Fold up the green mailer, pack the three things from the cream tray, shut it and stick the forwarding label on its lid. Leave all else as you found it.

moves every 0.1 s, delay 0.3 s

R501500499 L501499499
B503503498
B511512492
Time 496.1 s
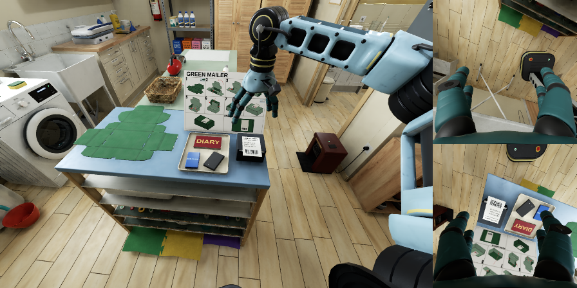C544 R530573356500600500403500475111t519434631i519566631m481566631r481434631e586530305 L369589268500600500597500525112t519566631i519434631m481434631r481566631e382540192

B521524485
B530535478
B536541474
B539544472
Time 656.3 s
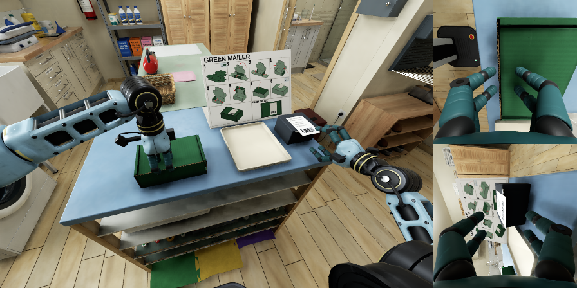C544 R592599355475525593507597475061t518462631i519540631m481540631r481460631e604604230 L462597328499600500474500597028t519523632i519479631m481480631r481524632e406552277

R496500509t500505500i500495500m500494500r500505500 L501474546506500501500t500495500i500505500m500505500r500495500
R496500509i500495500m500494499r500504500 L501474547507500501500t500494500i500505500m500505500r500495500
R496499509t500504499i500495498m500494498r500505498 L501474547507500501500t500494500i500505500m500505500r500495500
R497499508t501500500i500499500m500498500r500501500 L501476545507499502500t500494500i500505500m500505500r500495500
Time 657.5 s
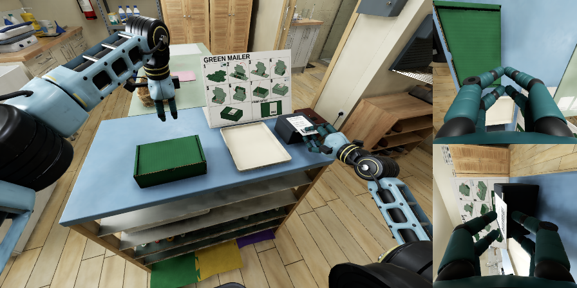C544 R590601365475526593507597475021t519481631i519518630m481518630r481482630e605605239 L463577360497599511473488596000t519505632i519493632m481494631r481507632e436540285

R500499498 L499500499i500506497
hold
Lt500497499
L499500498
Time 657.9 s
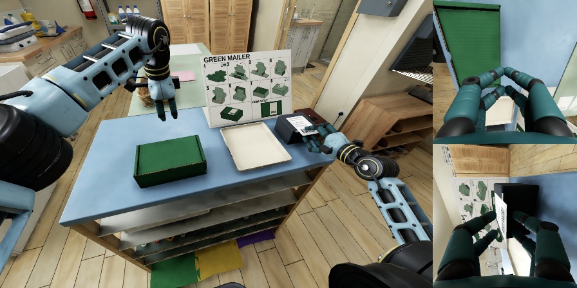C544 R590601365474526593507597475025t519479631i519521631m481521631r481479631e605605239 L463577360497599512473488595000t519505631i519493631m481494631r481507631e436540285

hold
Lt500497498i500505498
R499499499499500500500t500505500i500494500m500495500r500505500 Lm500504498
R499499499499499501500
R499498499t500505500m500495500r500505500 Lr500496498
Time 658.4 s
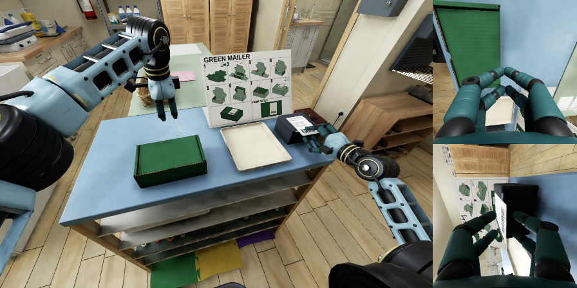C544 R590601365474526593507597475025t519479631i519521631m481521631r481479631e605605239 L463577360497599512473488595000t519505631i519493631m481494631r481507631e436541285

Rt500505500i500494500m500495500r500505500 Lt500498499
R499499498500500501500t500505500i500494500m500495500r500505500
Rt500505500i500494500m500495500r500505500
R499499499500501501500t500505500i500494500m500495500r500505500 Li500504498r500496498
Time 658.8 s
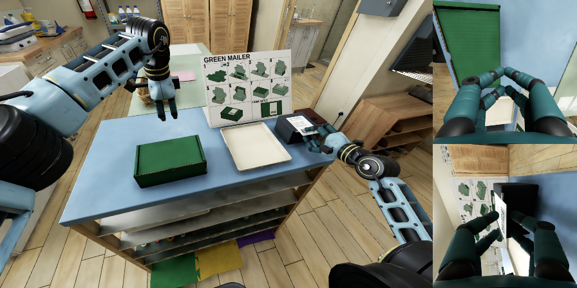C544 R590601365473526593507596475015t519484631i519515631m481516631r481484631e606604239 L463577360497599512473488595000t519505631i519493631m481494631r481507631e436541285

Rt500505500i500494500m500495500r500505500
Rt500505500i500495500m500495500r500505500
R499499498500500501500t500505500m500495500r500505500
R499495500500500500500t500503499i500495498m500497499r500504499
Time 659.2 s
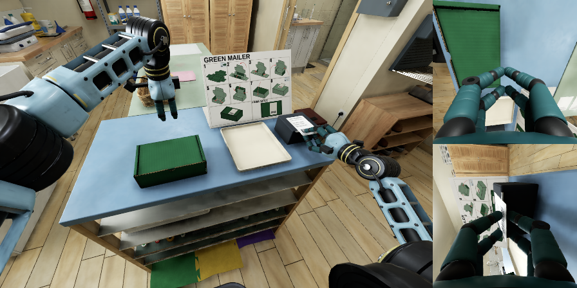C544 R590601365474526593505597474002t519490631i519508631m481511631r481490631e605605239 L463577360497599512473488595000t519506631i519493631m481494631r481507631e436541285

R499489502500499499500t500508496i500486493m500488494r500512494
R498481503500499497500t500514492i500477486m500480488r500520488
R498477504t500515491i500476485m500478487r500522486 Lm500503498
R498473504m500480488r500521487e508492512
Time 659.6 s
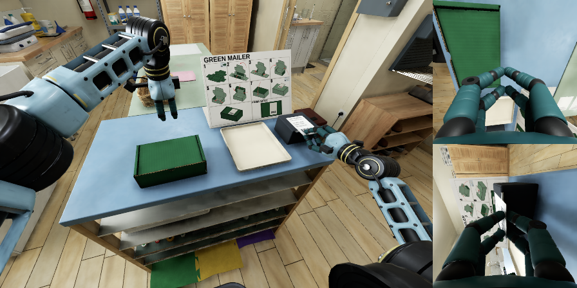C544 R590600365474526593505597474000t519493632i519507632m481507631r481493632e606604240 L463577360497599512473488595000t519506631i519493631m481494631r481507631e436541285

R498470504501500500500i500477486e509491513
R498465503
R498462503
R487464504497501499500
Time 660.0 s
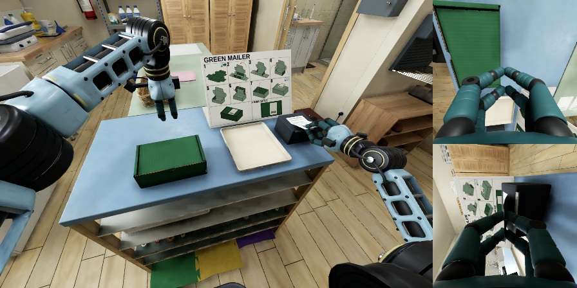C544 R589593367474527593507596474000t519494630i519505631m481505630r481495630e608602243 L463577360497599512473488595000t519506631i519493631m481494631r481507631e435541285

R469471504491504498500
R450479503485507497500 Lr500497498
R437483503481510497500 Li500503498
R440487501482510497500 Lt500498498
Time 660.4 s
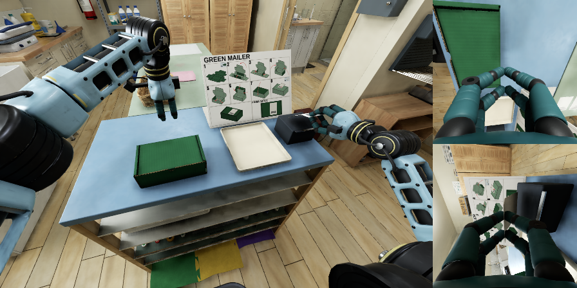C544 R588582368474527593507596474000t519494630i519505631m481505630r481495630e611599248 L463577360497599512473488595000t519506631i519493631m481494631r481507631e435541285

R453491500486508497500e517427544
R470495498490506498500e509442530 Lt500499499
R478498497492505499500e486500532
R474497497493503499500e468535540
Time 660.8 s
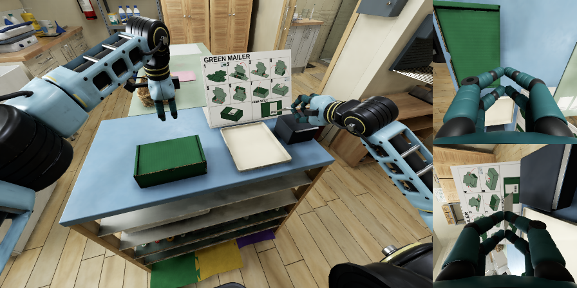C544 R567576370485548587507588453000t519494630i519505631m481505630r481495630e619578268 L463577360497599512473488595000t519506630i519492630m481494630r481507630e436541284

R457497494494501499500e459541547
R440497488e457526547
R431497482
R427497478e455510542
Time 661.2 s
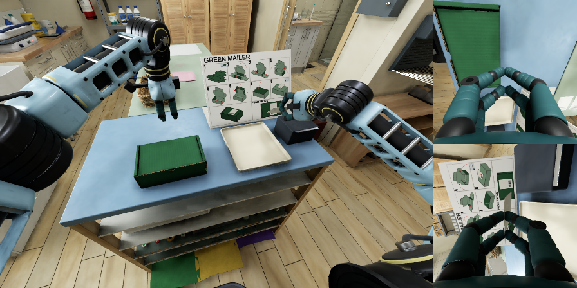C544 R561575370492555583505583445000t519494630i519505631m481505630r481495630e615578277 L463577360497599512473488595000t519506630i519493630m481494630r481507630e435541285

R427498478e458495541
R427499478e460482540
R431501478502498501500e464474535
R435503476505497502500e469475528
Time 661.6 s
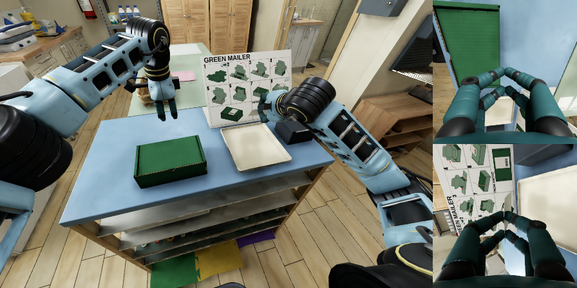C544 R536575364493558581506581442000t519494630i519505631m481505630r481495630e596585296 L463577360497599512473488595000t519506630i519493630m481494630r481507630e436541284

R440506475507495502500e473477522
R442507474509494502500e473476520
R444509474510493503500e470478517
R445509475511493503500e467477516
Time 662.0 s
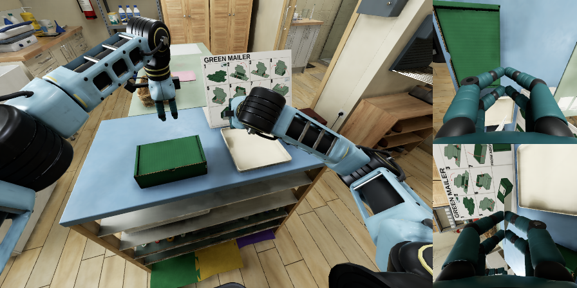C544 R515575357492556583506583445000t519494630i519505631m481505630r481495630e587578305 L464577360497599512473488595000t519506630i519493630m481494630r481507630e436541284

R445510475510492503500e462474514 Li500504499
R445509475510492502500e458471513
R445509474510493502500e453466511 Lt500498500
R446509474511493502500e447464507
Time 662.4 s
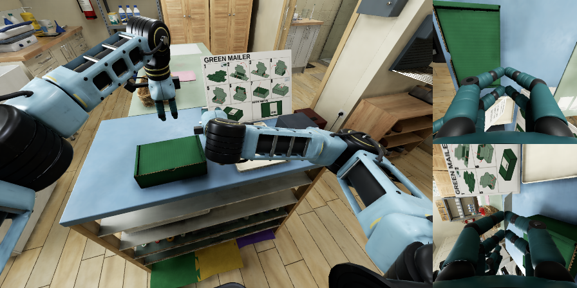C544 R493578348484543589507590458000t519494630i519505631m481505630r481495630e573568313 L464577360497599512473488595000t519506630i519493630m481494630r481507630e436541284

R457507480508495502500e456469502 Lt500497499
R475504488505496501500e476481500
hold
Lt500498499
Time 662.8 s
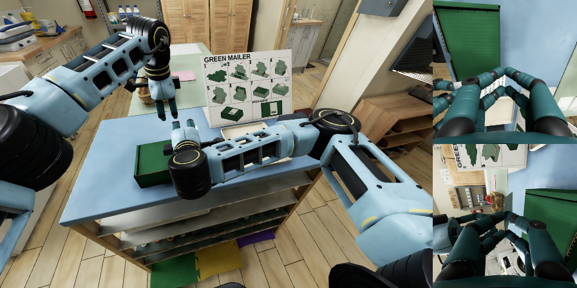C544 R474581340476530592508595471000t519494630i519505631m481505630r481495630e555556316 L464577360497599512473488595000t519506631i519493631m481494630r481507630e436540284

hold
R500499499499500500500e500494500 Le499498501
R500503497e499492500 L500503497499500500500
R500509496498500500500e495489499 L500508496498501499500i500503498
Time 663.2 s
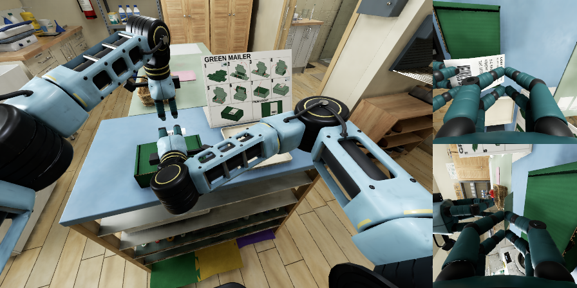C544 R470581338474527593508596474000t519494630i519505631m481505630r481495630e553554316 L464576360497599512473488595000t519506631i519493631m481494630r481507630e436540284

R502515494497500499500e496489499 L501514495497501499500
R502516493495500499500e496488499 L502515495497500499500
R503516492492500498500e496486498 L502517494496500499500
R502514491488500497500e498485498 L502516494496500499500
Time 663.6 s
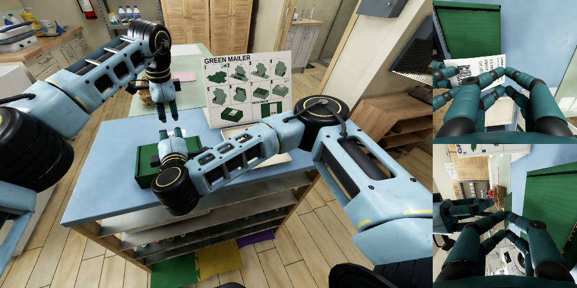C544 R470584338474528592508596473000t519494630i519505631m481505630r481495630e553553316 L464579359497599511473489596000t519506631i519493631m481494630r481507630e436542285

R502511492486500496500e500487498 L502516494496500499500
R502509493485500495500 L502516494496500499500
R502507495484500495500 L502516494496500499500
R501506496484500495500 L502516494497500498500
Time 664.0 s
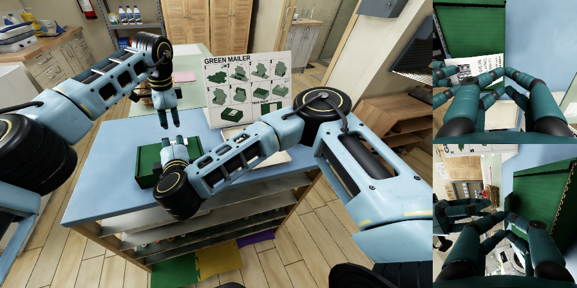C544 R470590335475538589510592463000t519494630i519505631m481505630r481495630e551547315 L464586358498600506473494596000t519506630i519493630m481494630r481507630e435545285

R500504497487500497500 L502518494497500499500
R500502498 L501520495
L501520495
L501519496
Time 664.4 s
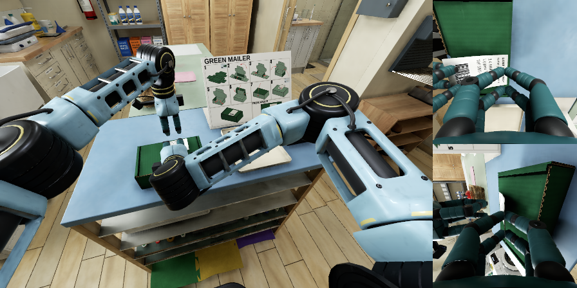C544 R471593334478556580515583446000t519494630i519505631m481505630r481495630e553547315 L465592356500600501473499596000t519506630i519493630m481494630r481507630e434548286

L500515496
L500513497
R500499499 L500509498
hold
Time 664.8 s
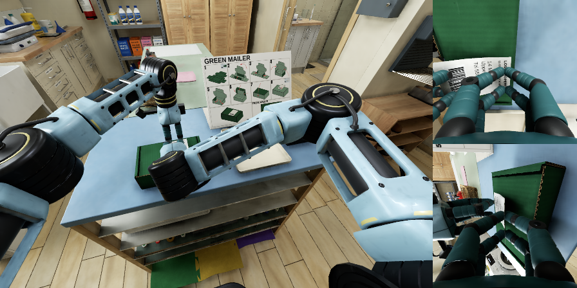C544 R471594333478559578515581443000t519494630i519505631m481505630r481495630e554547316 L466599355500600500473500596000t519506630i519493630m481494630r481507630e433552286

Lt500493497i500511495m500511495r500490496
Lt500488495i500518491m500518491r500483492
Lt500488494i500519490m500518490r500482491
Rt500513493i500478487m500482490r500520488
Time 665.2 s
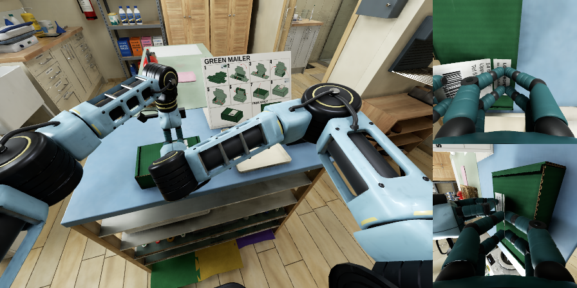C544 R471594334478559578515581443000t519494630i519505631m481505630r481494630e554547316 L465600355500600500473500596000t519505630i519492630m481494630r481507630e432553286

R500499499500500499500t500506497i500489495m500491496r500510495 Lt500488495i500519491m500518491
R500499500t500499500i500501500m500501500r500499500
R500500500498500498500t500498500i500503500m500502500r500498500 Lr500482491
R500500500497500498500t500496500i500504500m500504500r500496500
R500500501493500497500t500491500i500510500m500509500r500491500 Lt500487494i500520490m500518490
R499500502489500497500i500512500m500510500r500491500
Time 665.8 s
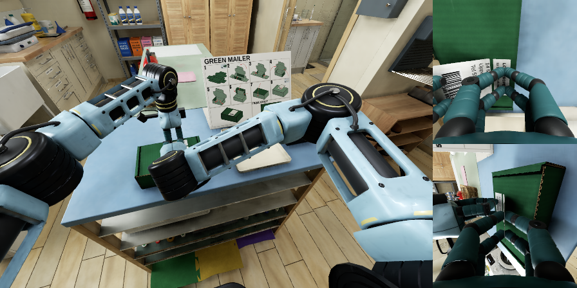C544 R471594334478559578516581443000t519493630i519505631m481506630r481493631e554547316 L465600355500600500473500596000t519504630i519494630m481495630r481506630e432553286

R499502502486500496500i500511500m500506501
R499503502485500496500i500508499r500497500
R500504501484500495500
R500504501483500495500
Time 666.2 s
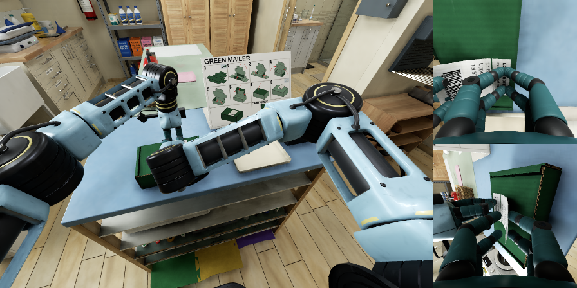C544 R471594334480565573518576437012t519486630i519514631m481514630r481486631e554547316 L465600355500600500473500596000t519504630i519494630m481495630r481506630e433552286

R500504501483500495500i500501500
R500504500484500496500t500500501i500500501
R500504500485500496500i500499501
R500503499487500496500i500498501
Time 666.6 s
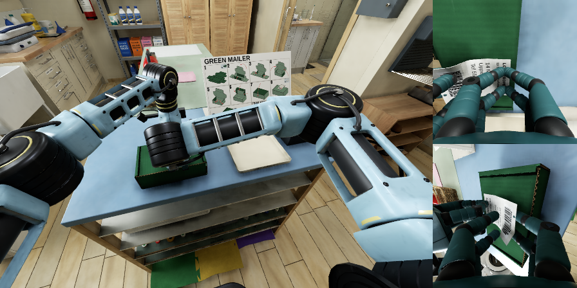C544 R471596334485581557522559422021t519484630i519521630m481516631r481483631e554548316 L465600355500600500473500596000t519504630i519494630m481495630r481506630e433552286

R501502498489500497500i500497501
R501501496490500497500
R501500495492500498500i500498500m500501500
R501500495493500498500i500499500
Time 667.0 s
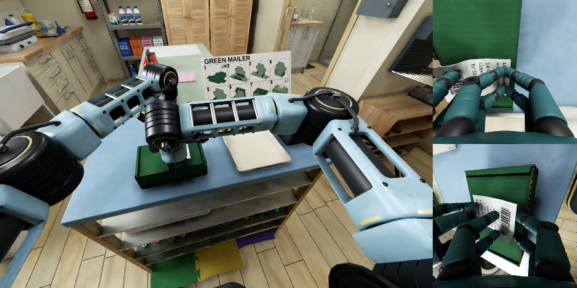C544 R471598334489590542525543413020t519483631i519519631m481516631r481483631e553550316 L465600355500600500473500596000t519504630i519494630m481495630r481506630e433552286

R502499494495500499500
R502498494496500499500
R501498495
hold
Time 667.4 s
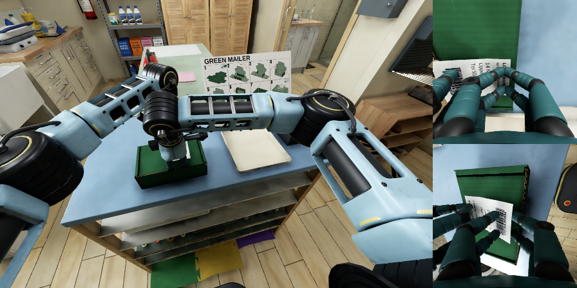C544 R471598333491594533526534410016t519484631i519516631m481517631r481483631e552550316 L465600355500600500473500596000t519504630i519494631m481495630r481506630e433552286

hold
hold
R501500498 L500505498t500488495i500518491m500517491r500483492
R501500497 L501504496t500504501i500502499m500501499r500499499
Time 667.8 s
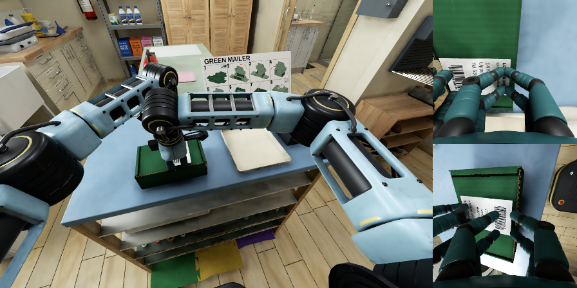C544 R472597331492595530526531409016t519484631i519516631m481517631r481483631e552550316 L465600355500600500473500596000t519504630i519494631m481495630r481506630e433552286

R502500495 L501504495t500529503i500474503m500472503r500527503
R501500494 L501505495t500542502i500458501m500458502r500543502
R502500493 L501505496t500542501i500454499m500455499r500548499
R502499494 L500506497500500500500t500537497i500460495m500464496r500541496
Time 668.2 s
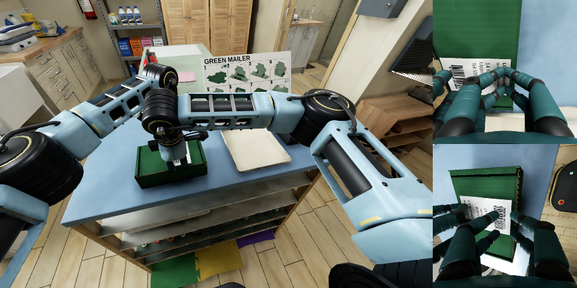C544 R472597330492595530526531408016t519484631i519516631m481517631r481483631e552550316 L465600355500600500473500596000t519505630i519494631m481495630r481506630e432552286

R505492491 L501506496t500514497i500468493m500471495r500516497
R509484487 L501503494t500504499i500489497m500479495r500502499
R516478488 L501501493i500503501m500486497r500496501
R522476493501500500500 L501499494501500500500t500498501i500509503m500493498
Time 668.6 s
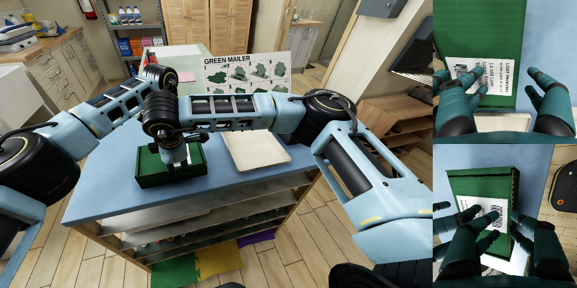C544 R473597328492595530526531408016t519484631i519516631m481517631r481483631e553550316 L466601353500600500473500596090t519553631i519447631m481452631r481554630e430553285

R530476503503500500500e530489498 L501499495m500506503
R537477510504500501500e537490496 L502500496i500506501m500511503
R542477516505501501500e542492494 L502501496i500506501m500512503
R544479518504501501500e544496492 L502501495501500500500
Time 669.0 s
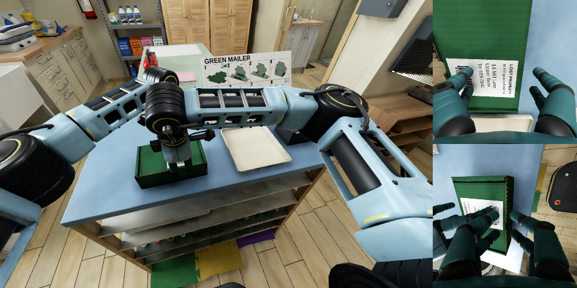C544 R478590325492595531526532409016t519484631i519516631m481517631r481483631e560546316 L466601352500600501473499596093t519553631i519443630m481435627r481553631e428553285

R546481521504501501500e545498489 L501501495i500505502
R546484523504500501500 L501501496m500503501
R547485525504500500500 L501502496
R545486523503500500500 L501502496501500500500
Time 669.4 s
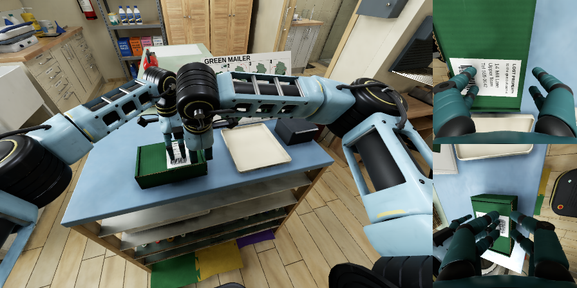C544 R492583330490593536525537411016t519484631i519516631m481517631r481483631e575544313 L467601351500600501473499596088t519552631i519448630m481446630r481552631e427553285

R531490516 L501503495
R516495507 L501503495i500499500
L501503495i500497500m500499500
L501503495i500495500
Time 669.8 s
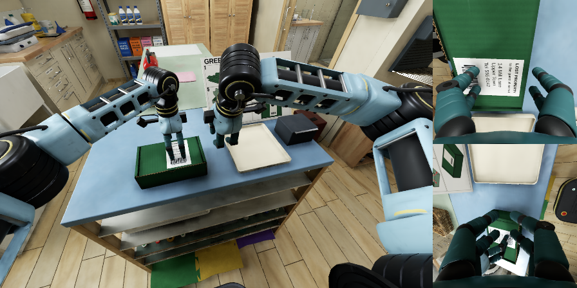C544 R508577339489591540524541412016t519484631i519516631m481517631r481483631e589545307 L467601350500600501474499596084t519552631i519452632m481448631r481552631e426553285

L501503495502500500500i500493500
L501503495i500492500
L500503495i500491499
L500504495i500491499
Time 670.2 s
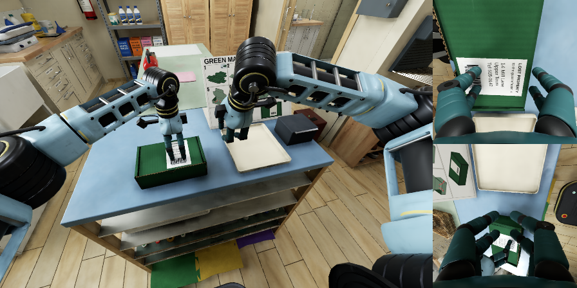C544 R511577340489591540524542412016t519484631i519516631m481517631r481483631e590545307 L467601348500600501474499596082t519552631i519454632m481448631r481552631e425553284

L500503495i500492499
L501503495
L501503495t500499500
L501503495i500499500m500501500r500497501
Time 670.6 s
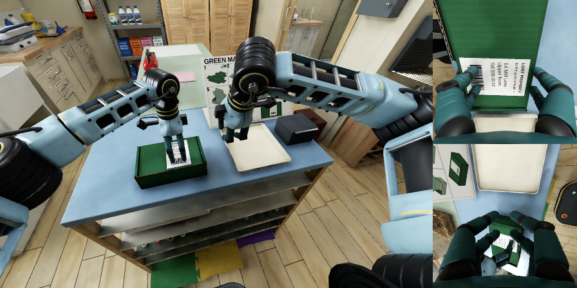C544 R511577340489591540524542412016t519484631i519516631m481517631r481483631e590545307 L467601347499600502474498596090t519553631i519447631m481448631r481553631e423553284

L501503494t500495501i500508502m500506501r500491502
L501503494501500501500t500492501i500513502m500509501r500487501
L501503494
L501504495t500498500i500504500m500502500r500494500
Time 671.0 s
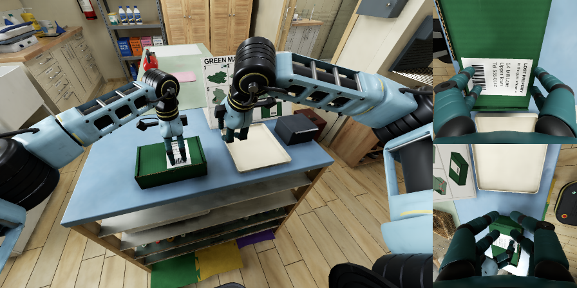C544 R511577340489591540524542412016t519484631i519516631m481517631r481483631e590545307 L468601346500600502474498596094t519554631i519444631m481451631r481553631e422554284

L500504497501500500500t500501500i500499499m500495500r500502500
R499500500 L500504498t500500499i500499499m500497500r500501500
Lt500502500m500493500r500504500
Li500499500
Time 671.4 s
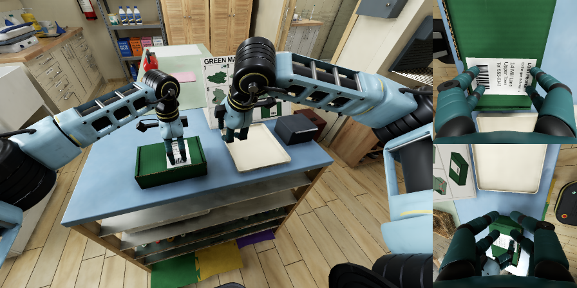C544 R511577340489591540524542412016t519484631i519516631m481517631r481483631e590545307 L468601345499600503474497596081t519549632i519451632m481457632r481546631e421554284

hold
Rt500495500i500506500m500505500r500495501 L500502499m500493500
Rt500483500i500517500m500516500r500484501 L500492499
Rr500484500 L498479498
R500499499500501500500 L491469494503500501500
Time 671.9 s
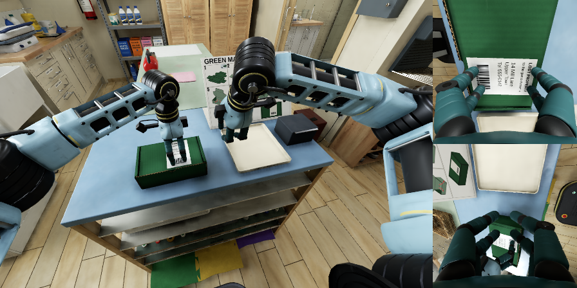C544 R511577340489591540524542412016t519484631i519516631m481517631r481483631e590545307 L468601345500600503473497596085t519550631i519450631m481456632r481549632e421554283

L482467488505500502500t500501500i500499500m500497500r500502500
R499499498 L468471480509500503500
R499499498500501500500 L456474474511500504500
L449476470513500504500
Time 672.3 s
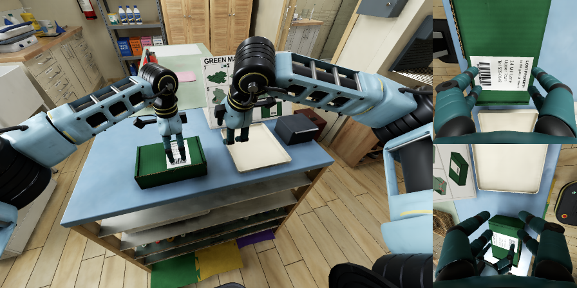C544 R511577340489591540524541412047t519468632i519531631m481531631r481469631e590545307 L468595344499600504474496596086t519551632i519449631m481450632r481550631e420551282

R499500499500501501500 L447477468513500504500
L447477468513499504500
R500500499 L447478468513499504500
R500499499500501500500 L447477469513500504500
